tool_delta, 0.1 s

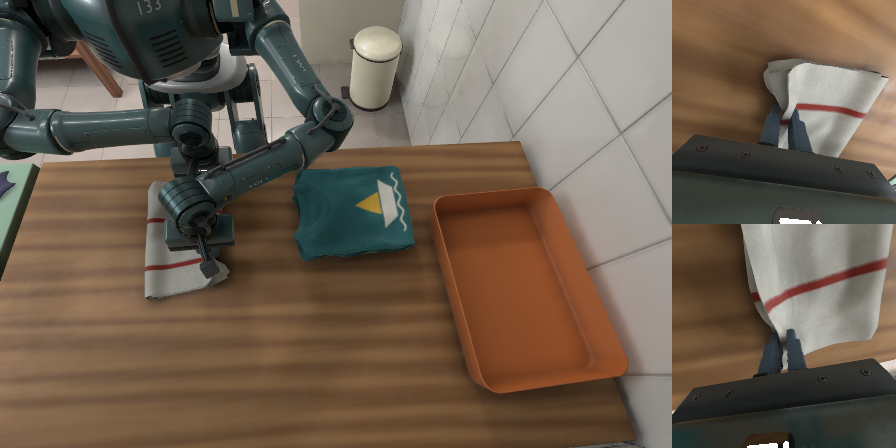R -262 637 374, -16 99 -3, -97 -16 -17, 10. L -241 637 224, -15 99 -2, -97 -15 -17, 12. Base. Camera 665, 3 91 41, 100 -3 0

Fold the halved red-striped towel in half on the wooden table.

R500508485501500500498 L500508485501500500498
